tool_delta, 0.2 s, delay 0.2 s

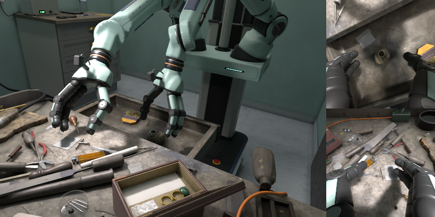R -203 313 509, -19 68 -71, -92 14 38, 73, tips 0 -48 177, 15 47 178, -15 47 178. L 3 383 659, -23 93 -28, -64 7 77, 123, tips 0 74 177, 15 -71 178, -15 -71 178. Camera 453, 3 45 89, 100 -6 0

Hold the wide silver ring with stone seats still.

R500500500500500500501t500500500i500499500m500499500 L503500501498491503474t500489500i500518500m500518500
